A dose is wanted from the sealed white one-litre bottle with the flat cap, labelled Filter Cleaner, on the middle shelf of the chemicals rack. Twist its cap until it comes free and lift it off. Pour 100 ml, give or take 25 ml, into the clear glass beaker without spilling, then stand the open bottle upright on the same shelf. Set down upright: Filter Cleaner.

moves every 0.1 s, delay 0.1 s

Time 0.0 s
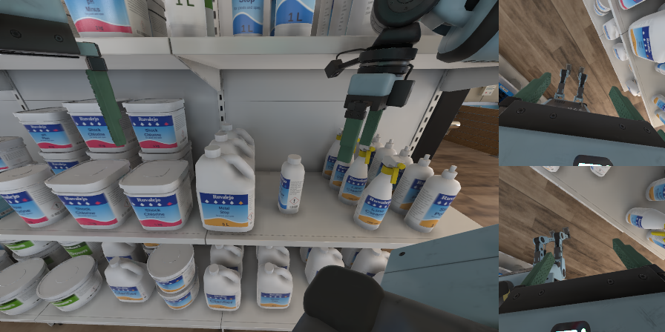C528 R551532325500600501573500569110e614497284 L452518286500600501573500568110e425494220

hold
L500501500
R500501500e501498501 Le498498500
Re502496501
Re503494502 Le497493498
R500501500e503492502 L499502500e496492498
Re504489502 Le495490498
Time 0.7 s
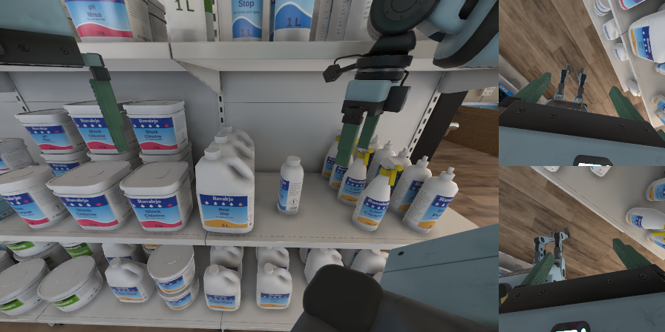C528 R551535326500600500572500569110e614498285 L451521286500600500573500569110e424495220

Re504487503 Le495489498
Re505486504 L500501501e495487498
R500502500e505485505 Le495486498
Re505483505 Le496485497
Re505482505 Le496484497
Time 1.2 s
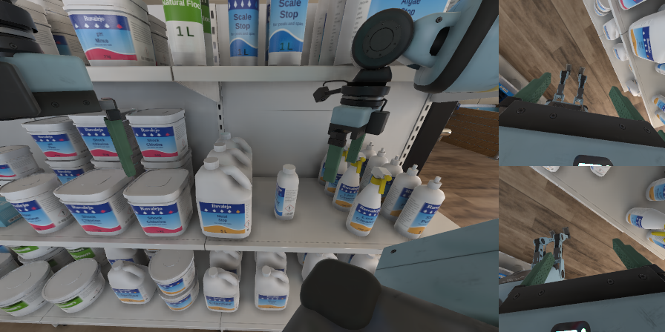C528 R548545328500600500573500569110e614502289 L449531289500600501573500569110e418499221

Re505482506 Le498484497
R500500500e504481506 L500501500e499484496
Re504482506 Le500485496
Re504483506 Le502485496
R500500499e503485506 Le503486496
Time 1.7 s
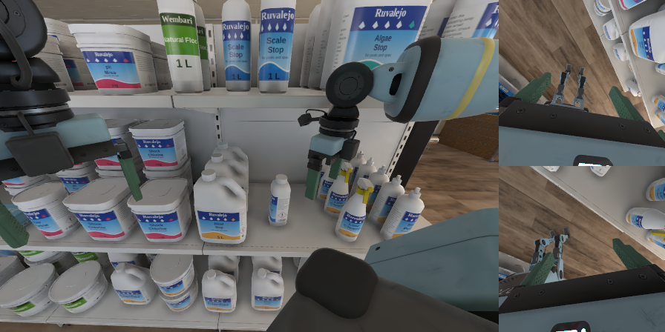C528 R543559334500600501573500569110e611506298 L443545295500600501573500569110e412504225

Re503487505 L500500500e504488497
R500499500e502489504 L500499500e504490497
R501499500e502491503 Le504492497
Re502494502 L500499500
R500498500 L501498499
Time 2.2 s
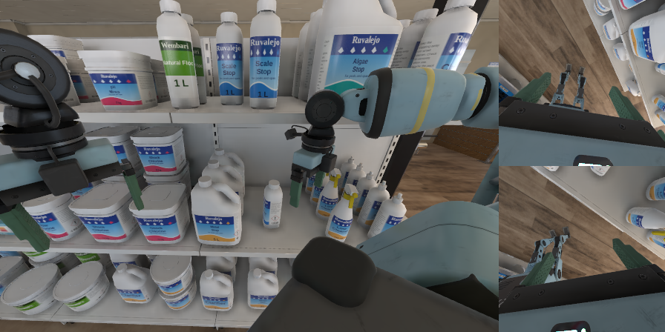C528 R537569340500600500573500569110e607509307 L438555301500600500573500569110e409508229

hold
R500499500 L500499500
hold
hold
hold
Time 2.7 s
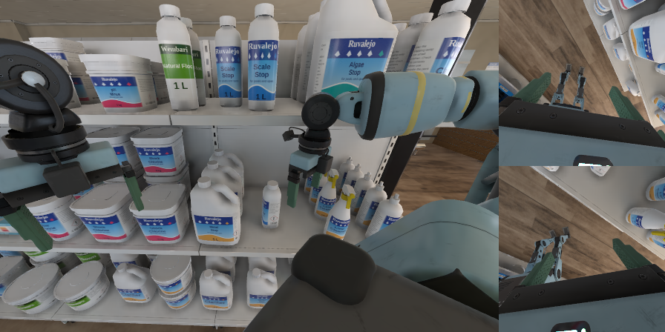C528 R537570341500600500573500569110e606509308 L437556301500600500573500569110e408508229

R495513510507502503500 L500499499500512500465
R491527521513505506500 L500499500500524500500
R490531527516506507500 L500500500500528500500
R491528529517506508500 L500499500500526500500e499503502
R491526529517506508500 L500499500500517500500
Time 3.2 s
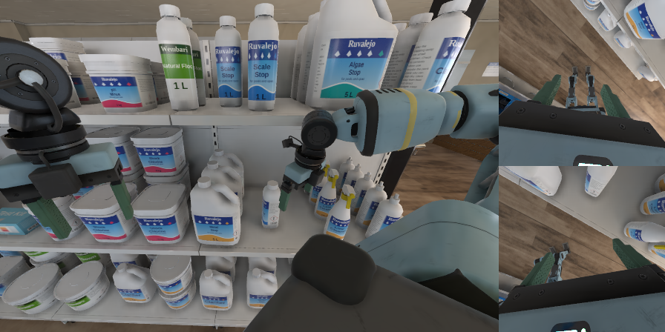C528 R533581350493598519577493563110e607512309 L437556301500600500591499542075e407510230

R492524529517506508500 L500499500
R493525529517506507500
R493523528517506507500
R494522526517506508500
R494522524517506508500
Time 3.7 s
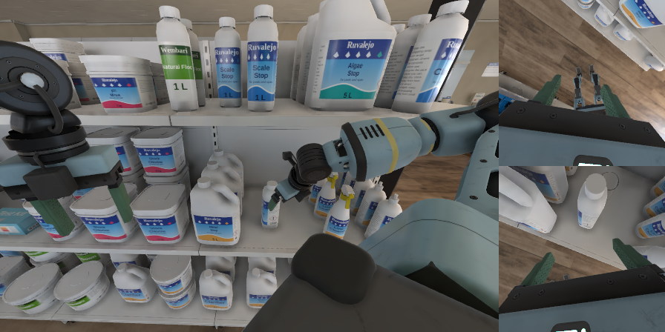C528 R529594366485586549585486551110e606517316 L436557302500600500595499532075e406511231

R495521523517506508500
R495520522517506508500
R496519519517506507500
R497519515517507507500
R498518512517507508500
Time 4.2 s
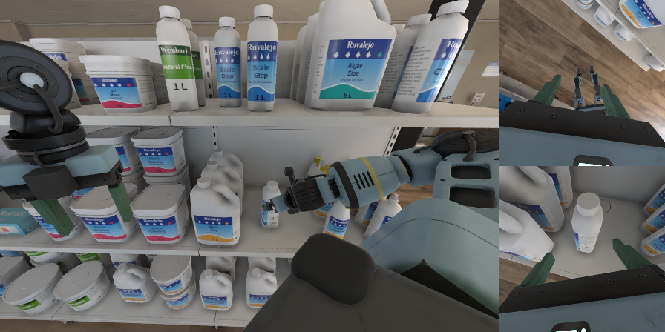C528 R527605377481565574592485537110e607536324 L436556302500600500595499532075e406511231

R498517511517506508500
R499516509517506507500
R499516507516506507500
R499515506517506507500
R500515504517506507500
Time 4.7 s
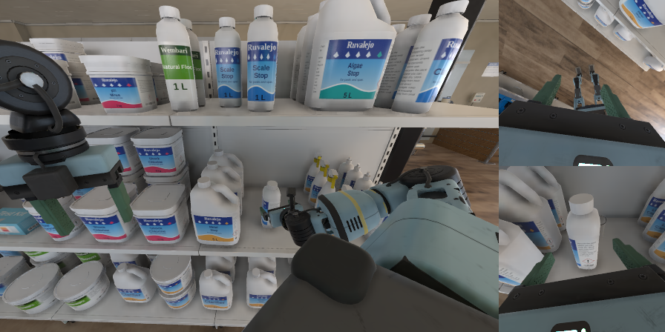C528 R526614382484537591597489522110e605558329 L436556302500600500595499532075e406511231

R500516503516506507500
R500515503517506507500
R500515502517506507500
R500513501515506507500
R500508500510504504500
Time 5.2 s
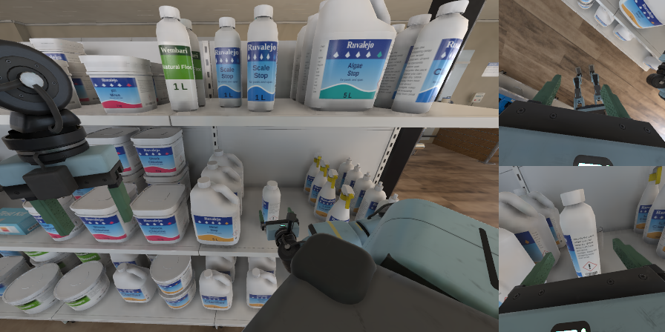C528 R526623383492506599600498508110e600582327 L436556302500600500595499532075e406511231

hold
hold
hold
R498502516
R495504532
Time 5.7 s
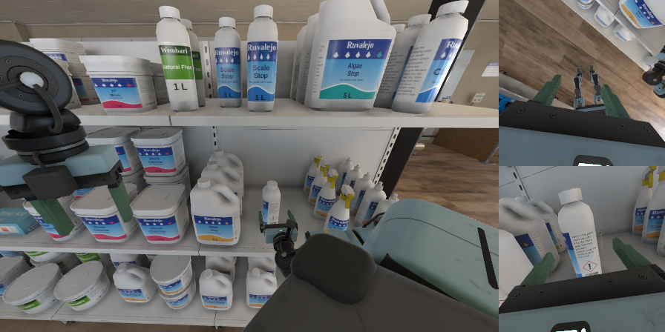C528 R526624384494500600600499506110e598589325 L436556302500600501595500532075e406511231

R495504539
R496505537
R498504537
R498504534
R499502522
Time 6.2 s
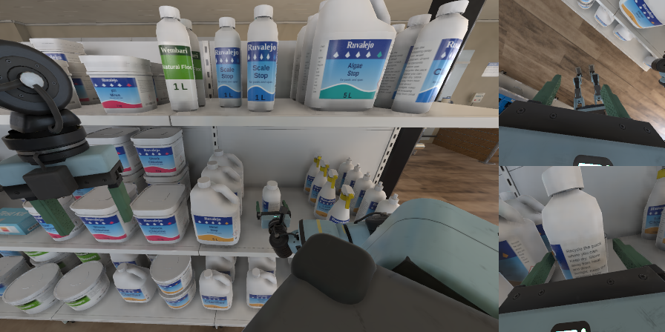C528 R524626404495499600600499505110e593592327 L436556302500600500595500532075e406511231

hold
hold
hold
R500501500500499500460
R499501500500499500460
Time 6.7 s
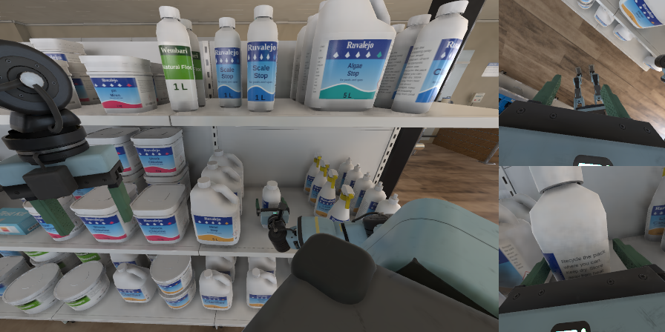C528 R524627407494500600600500506110e592593328 L436556302500600501595500532075e406511231

R500500500500500500460
R500499500500500501467
hold
R500500500500500500500
hold
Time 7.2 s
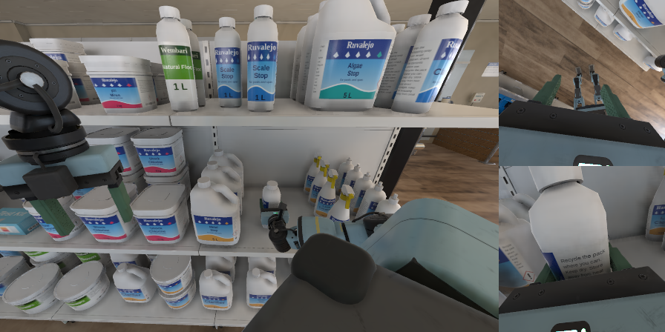C528 R524627407493500600600500507075e592592327 L436556302500600500595500532075e406511231

R500500500
hold
hold
R499488498
R497477493500498500500
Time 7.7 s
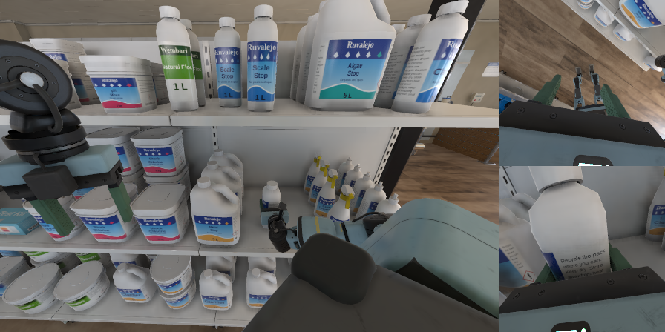C528 R524627407494500600600500506074e592593327 L436556302500600500595500532075e406511231

R490474478500494500500e511480503
R485483464500491500500e511483501
R488492471501493501500e506492499
hold
hold
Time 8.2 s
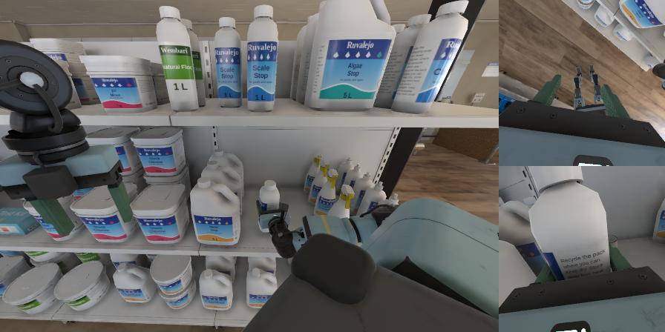C528 R519619395483500599599500517074e596586328 L436556302500600501595500532075e406511231

hold
hold
hold
R500497499
L500500499
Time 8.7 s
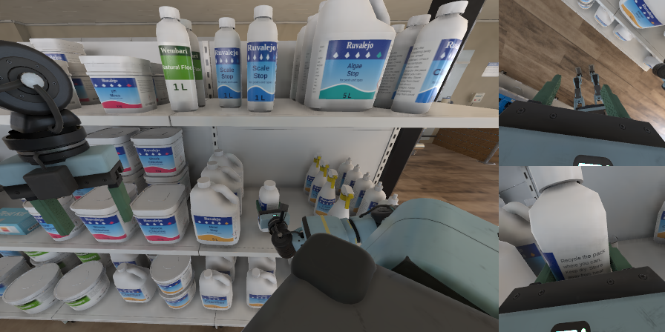C528 R519619396483500599599500517074e596586328 L436557302500600500595500532075e406511231

hold
L500499498
hold
hold
R490497478500494500500
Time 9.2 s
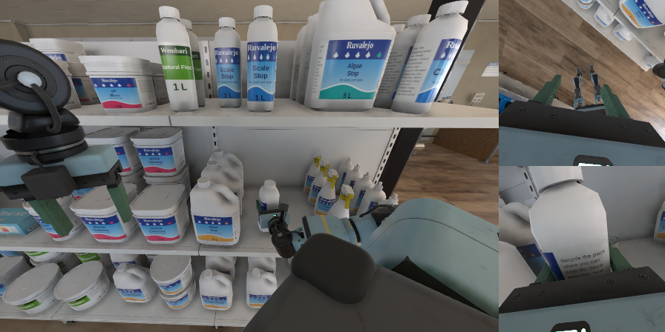C528 R519619396483500599599500517074e596586328 L436556301500600500595500532075e406511230

R479495456500488500500
R473496446500485500500 L500500499
R471498447500485500500
R468502449500485500500
R464503452500484500500e492516497
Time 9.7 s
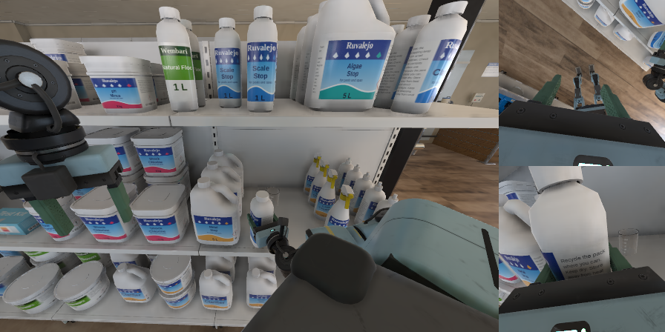C528 R507618373462500593593500538074e598586326 L436556302500600500595500532075e406511230

R460505454500484500500e489521497
R458505457500484500500e486525495
R456505459500485501500e483527494
R454506461500485501500e480526495
R453508463500484500500e477525495
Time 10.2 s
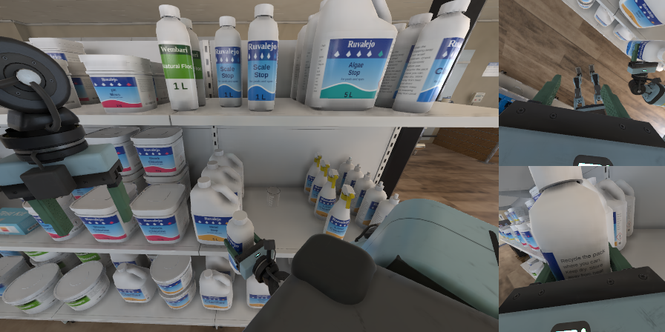C528 R485621350438500579579500562074e593598323 L437556301500600500595500532075e406511230

R452509464500484499500e475524495 L500504501500501500500
R452509465500485500500e472523496 L502520505500506500500
R451509465500485500500e469522497 L505538510500512500500
R451510467500485500500e468520497 L506548513500515500500
R450509468500485500500e466517497 L506548514500516500500
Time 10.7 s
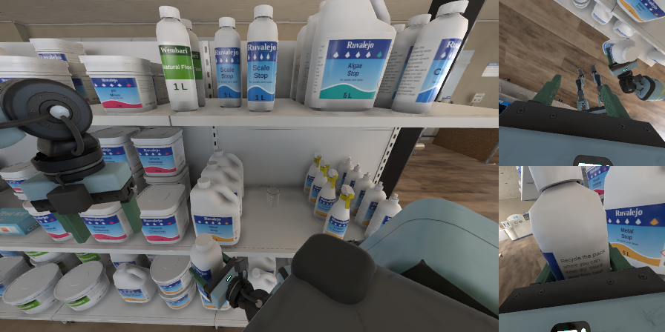C528 R460627331419500559559500581074e579611321 L438567304500600500598500521075e406515233

R454508470500486500500e467514498 L506546513500516500500
R460508473499488499500e470511498 L506547512500516500500
R466507477499489499500e474509498 L506548513500516500500
R472504482500491500500e478505499 L506543513500514501500
R484503488500495500500 L504528508500509501500
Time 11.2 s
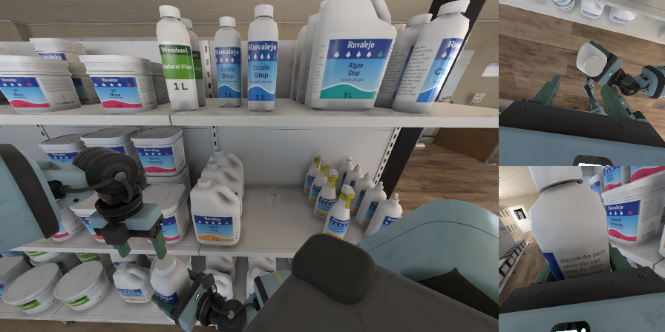C528 R438631318408500539539500592074e562618319 L441592312500600500600500492075e407529241

R494500495500498500500 L502509502
hold
hold
hold
hold
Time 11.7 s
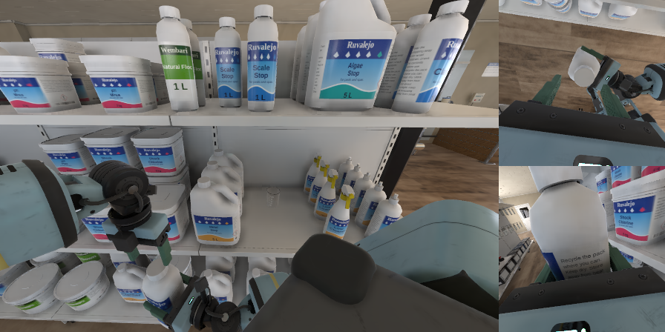C528 R435632316407500537537500593074e559619319 L442597313500600500599500486075e408533244

R500499500 L500499501
hold
R500499500
hold
hold
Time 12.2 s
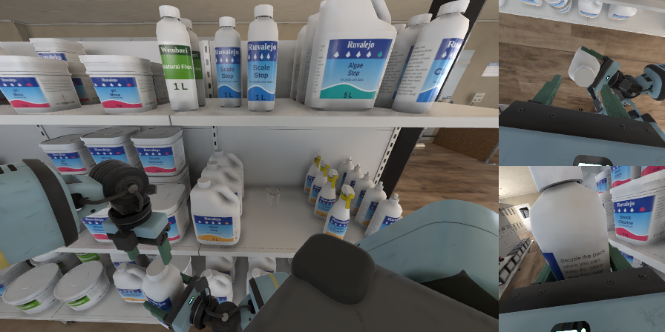C528 R435632316407500537537500593074e559619318 L442597313500600500599500486075e408533244

R501499500 L503515500
L505529500
L504531500
L501522500
L500512499
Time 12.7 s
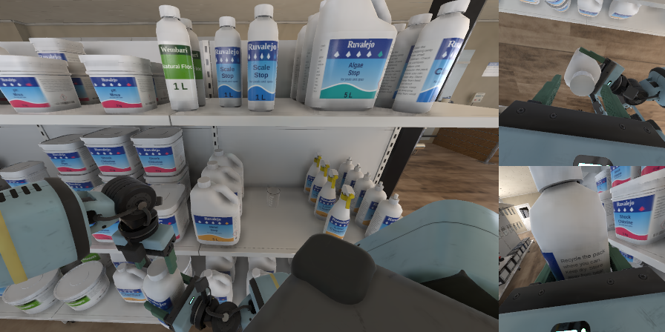C528 R435632316407500537537500593074e559619318 L443607313500600500599500486075e408538245

hold
L501500500
hold
hold
hold
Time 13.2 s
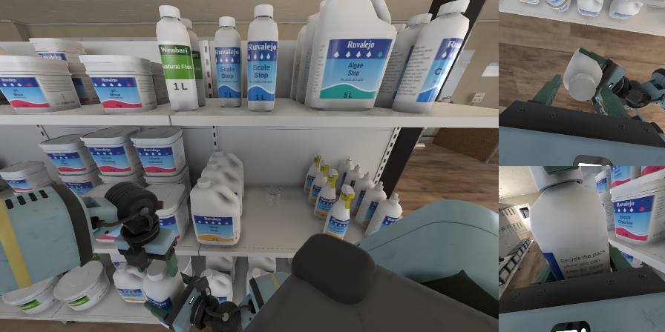C528 R435632316407500537537500593074e559619318 L443609313500600500599500486075e408540246

L500500500500500500460
L500500500500500500460
L500500500500500500462
hold
hold
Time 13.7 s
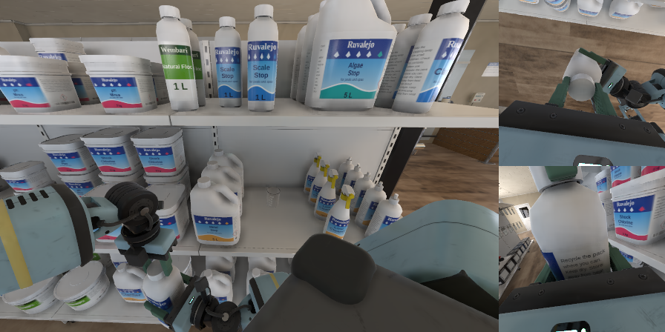C528 R435632316407500537537500593074e559619318 L443609313500600500599500486043e408540246

hold
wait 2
L500499499500477500500
L500499499501454500500e502491500
R501499503501505500500 L500499501501441500500
R501499502500508500500 L500500501501439500500
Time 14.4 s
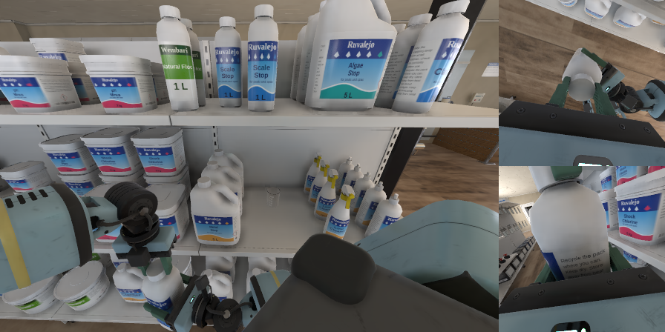C528 R435632315405500532532500595074e560618320 L443609313500600500599500515043e408539246

R500500500 L500500500500440500500
R499499499499501501500 L500499499500443501500e505489501
L501499500501444501500
L502499500501444500500
L501499501501444500500
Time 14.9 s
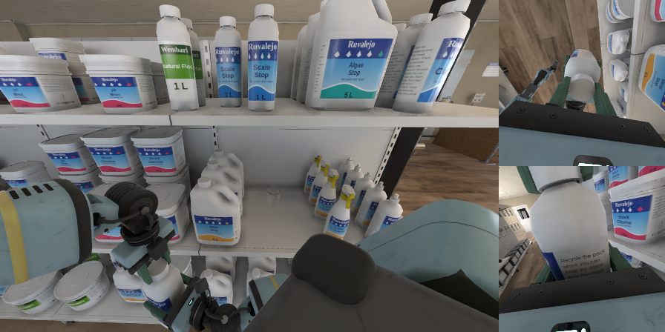C528 R435632316408500539539500592074e559620317 L443609313500600499534501594043e411534246

L501499501501444500500e507488500
L501499501501444500500
L501499501502444501500
R500500498 L501500500501443501500
L500500500501444501500
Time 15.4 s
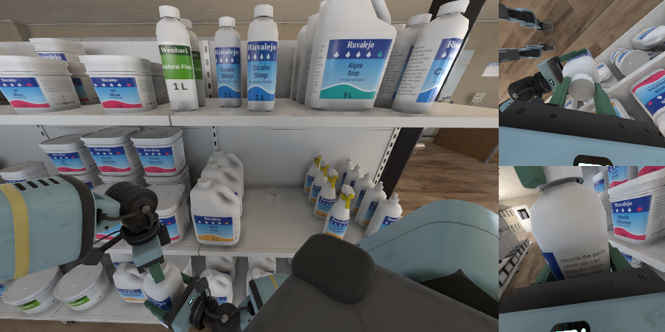C528 R435633316408500539539500592074e559620318 L443609313500600499436501577043e414529247

L500499501501444501500e510486500
R500499499 L500499501502444501500
L500499501501444501500
L500499501501444501500
L500499501501444501500e515486501
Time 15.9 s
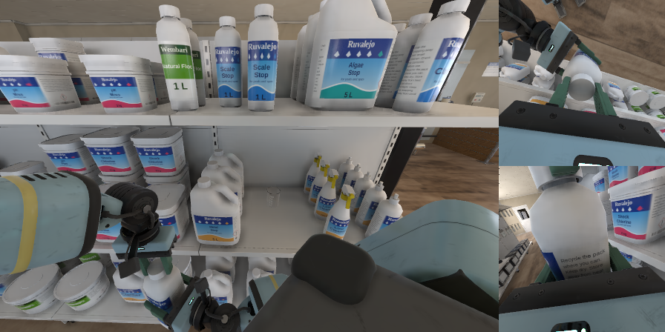C528 R435633316408500538538501592074e559620318 L443609313500600499401500484043e419523247

L500499501501444501500
R501499498 L500499501501446501500
L500500500501448501500e507494500
R500500499 L499499500501449501500e502498500
R500500499 L499499500500449500500e501499500
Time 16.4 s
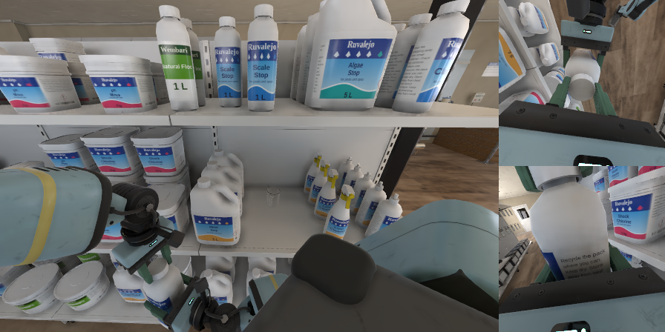C528 R435633316408500538538501592074e559620318 L443609313500600500461500408043e425517248

L499500500500449500500e500500500
L500500500500450500500e499501500
L500498500500459500500e498500499
R501499500500502500500 L500500499500513501500e503498500
hold
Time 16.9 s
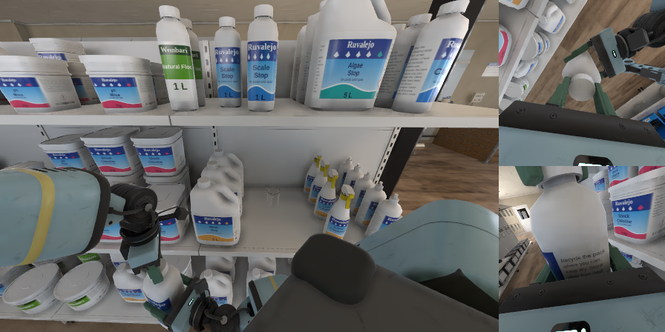C528 R435633316408500538538500592075e559620317 L443609313501600500546500411043e425517248

R500499499500500500500
R500499500 L500500500
R500499500500499500500
L500498500
L500495500e496500498
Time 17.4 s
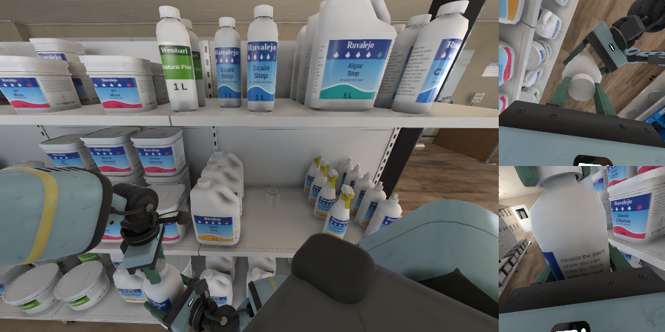C528 R435634316408500539539500592074e558620317 L443610313500600499523499403043e425518248

L500494500e494500497
hold
L500498500
hold
hold
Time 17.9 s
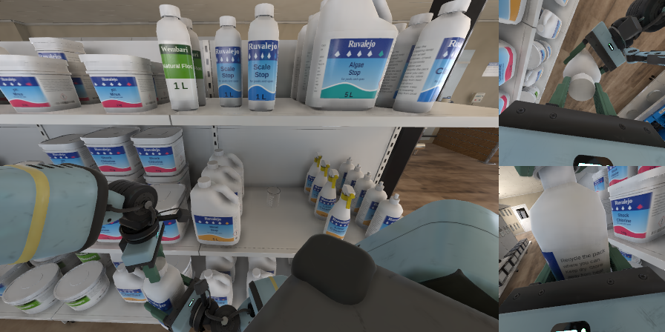C528 R435633316408500539539500592074e559620317 L443607313500600500523500403043e424517247

R500499500500499500500
hold
R500502500 L500495499
R501508500 L500489499e493500496
R513505506501503500500 L500484500e488501493
